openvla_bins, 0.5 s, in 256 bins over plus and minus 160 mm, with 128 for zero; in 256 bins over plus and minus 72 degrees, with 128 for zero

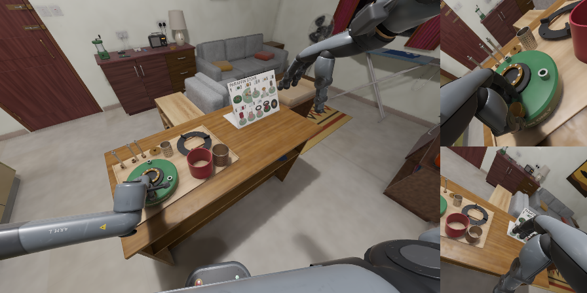R 195 -126 357, 0 68 73, -36 -68 63, 96, tips 17 -13 122, 29 106 123, 6 107 125, -18 107 121. L -281 192 605, 1 68 73, 54 61 -58, 37, tips 17 -20 124, 26 -74 125, 6 -73 124, -13 -40 67. Camera 660, 0 -68 -73

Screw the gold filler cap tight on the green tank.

128 128 128 128 128 128 255 128 128 128 128 128 128 128 128 128 128 128 128 128 129 127 128 60 56 100 128 128 128 128 128 128 128 128 128 128 128 128
